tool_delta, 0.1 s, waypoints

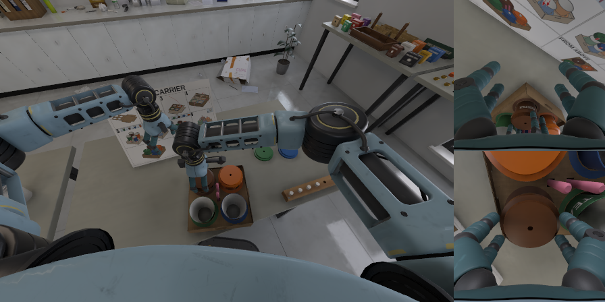R -93 524 235, 0 100 0, 8 0 -100, 80, tips 19 -48 131, 19 48 131, -19 48 131, -19 -47 131. L -235 480 364, 0 100 0, 63 0 77, 79, tips 19 48 131, 19 -47 131, -19 -48 131, -19 48 131. Base. Head 6 56. Camera 632, 0 83 55, 100 0 0

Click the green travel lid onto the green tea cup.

R500500499500500499499t500500500i500499500r500499500 L500500500500500500501t500500500i500499500m500499500r500500500 B500500500 E499500
